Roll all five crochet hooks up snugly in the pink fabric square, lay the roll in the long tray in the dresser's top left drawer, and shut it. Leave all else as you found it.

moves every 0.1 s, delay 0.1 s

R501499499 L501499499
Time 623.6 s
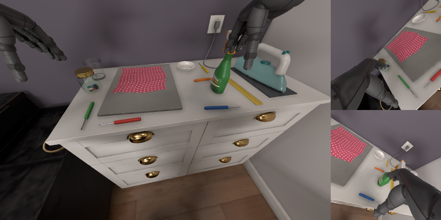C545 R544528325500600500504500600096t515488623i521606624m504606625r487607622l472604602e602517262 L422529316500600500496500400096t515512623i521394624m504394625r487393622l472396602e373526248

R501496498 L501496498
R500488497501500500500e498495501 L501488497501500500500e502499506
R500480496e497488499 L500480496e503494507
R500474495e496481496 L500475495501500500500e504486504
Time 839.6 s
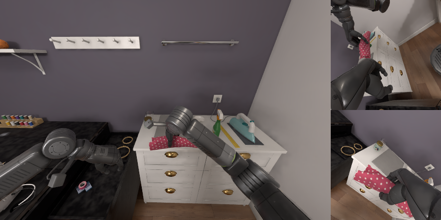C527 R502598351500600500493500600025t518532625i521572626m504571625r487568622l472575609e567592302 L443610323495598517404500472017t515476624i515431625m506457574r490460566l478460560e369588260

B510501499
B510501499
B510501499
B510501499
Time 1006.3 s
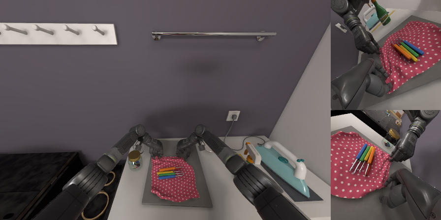C527 R525648374502600499401502514016t515525624i515569626m507543574r490540566l478539559e569595301 L483649373500600500400500494008t515469624i515436625m507456572r491459565l479461559e431600304

R501501498501513498500
R501501497500515500500
R501501496500516501500i499502500
R500501496501517501500
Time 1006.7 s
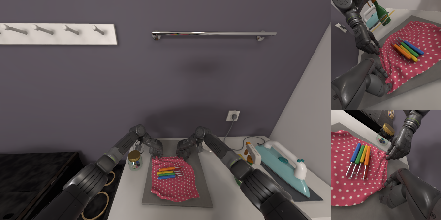C527 R524648373503600499405503531016t515525624i515569626m507543574r490540566l478539559e574599298 L483649373500600500400500494008t515469624i515436625m507456572r491459565l479461559e431599304

R500501497501516500500i499501500
R500501498500510500500
hold
hold
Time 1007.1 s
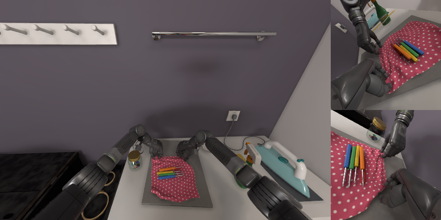C527 R524648372502600500412502547016t515525624i515570625m507543574r490540566l478539559e579602294 L483649373500600500400500494008t515469624i515436625m507456572r491459565l479461559e430599304

R500501499t500502500i500498500 Lt500499500i500500501
R499501499t500504500i500495500 Lt500494499i500505499r500500499l500500499
R498501499 L501500499t501489497i502509497m500500497r499500497l500500497
R497501500500500500500t500504500i501494500 L501501499t501487496i502512496
R497501500t500503500i501494500 L501500499m500500497r500500497l501499497
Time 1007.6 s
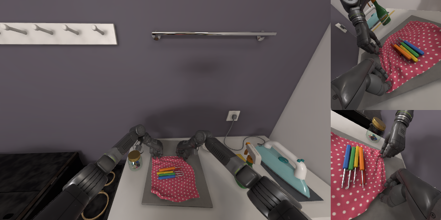C527 R523648372501600500412501547011t515529624i515566626m507543574r490540566l478539559e579602294 L483649373500600500400500494000t516462622i517443623m507456571r490459563l479461557e431600304

R498501500t500503500i501494500 Lt500496499i500504499m500500497r500500497
R498501499t500503500i501494500 L501499499t500495499m500500497l501499498
R498501499500500500500t500503500i501494500 L502499499i501505499m500500497r500499497l500500498
R498502500t500503500i501494500 Lt501494499m500500497l500500498
